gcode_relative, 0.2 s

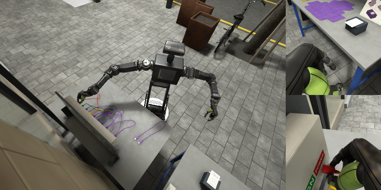R 492 -770 207, 58 -29 -76, -52 -85 -7, 6, tips 12 34 124, 15 64 126, 7 45 63, -10 43 55, -22 42 50. L 398 458 180, 40 -44 -81, -74 -67 0, 18, tips 15 -24 124, 15 -70 125, 7 -43 74, -10 -41 66, -21 -39 59. Base. Camera 1045 -156 1310, -57 -3 -82, -16 98 8

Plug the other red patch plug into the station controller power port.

T1 G91 G1 X-8.5 Y5.4 Z12.6 A0.1 B0.1 C0.0 S19.5
T1 M100 (thumb) 1.3 -8.7 0.5
T1 M100 (index) -0.1 8.1 -0.9
T1 M100 (middle) 0.0 -1.1 4.5
T1 M100 (ring) 0.1 -1.8 3.7
T1 M100 (little) -0.7 -0.2 2.3
T2 G91 G1 X0.3 Y-0.1 Z-0.1 A0.0 B0.0 C0.0 S17.5
